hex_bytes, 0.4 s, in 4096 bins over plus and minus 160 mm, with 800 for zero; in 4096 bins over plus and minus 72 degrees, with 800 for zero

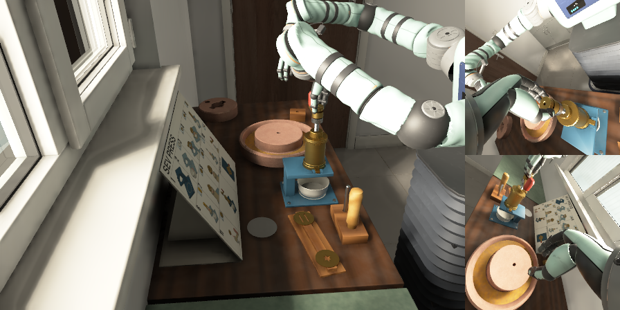R 155 410 1154, 0 100 0, -55 0 -84, 35, tips 13 16 105, 17 63 106, 3 63 105. L 191 392 862, 0 100 0, -56 0 -83, 21, tips 13 -23 104, 18 -56 106, 4 -56 104. Base. Camera 661, -3 52 86, 100 5 0

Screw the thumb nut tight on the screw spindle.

8028057FF80080080092380080080080080080080080080080B800801804807830A8280D8718138037A18117FE7B7806800800800
